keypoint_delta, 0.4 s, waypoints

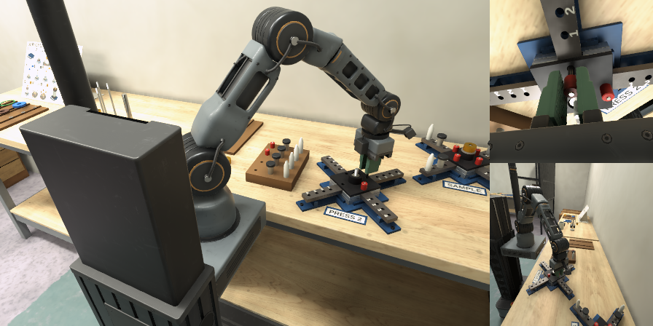R 328 521 768, 1 100 0, 32 0 -95, 15. Base. Camera 1465, -3 54 84, 100 5 0

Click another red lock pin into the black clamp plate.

R500518500502500494498500505 B500500500
